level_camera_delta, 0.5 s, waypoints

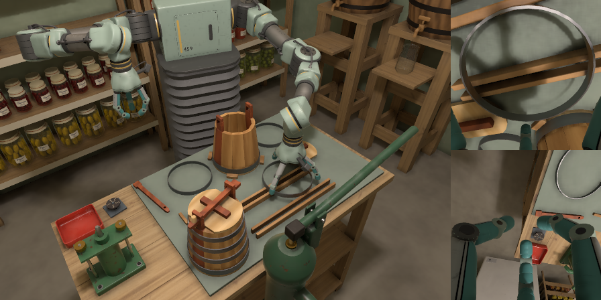R -322 597 911, 0 100 -1, 37 -1 -93, 34, tips 0 -25 146, 21 13 147, -21 13 146. L 178 807 804, -1 100 0, -63 -1 -78, 142, tips 0 97 137, 84 -48 137, -83 -48 138. Base. Camera 856, -3 65 76, 100 4 0

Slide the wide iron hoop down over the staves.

R500500500500500500501t500500500i500500500m500500500 L500466500t500499500i500500500m500500500 B500500500
